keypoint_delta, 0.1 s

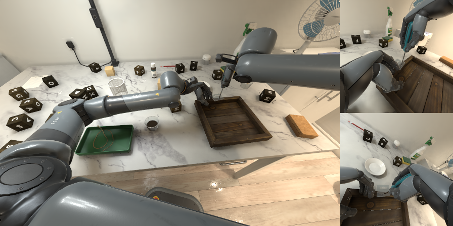R 258 313 445, 1 100 0, 30 0 95, 1, tips 25 36 122, 25 62 126, 6 45 118, -14 43 56. L 184 377 408, 66 69 -29, -42 3 -90, 34, tips 17 -22 124, 26 -72 125, 6 -72 124, -15 -73 121. Base. Head 13 50. Camera 442, 0 76 65, 100 0 0

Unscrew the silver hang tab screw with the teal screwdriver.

R504509503509500499491501492t497516494i499485495m500500500r500500500 L501511504498499491501501499t500501500i500500500r499494502
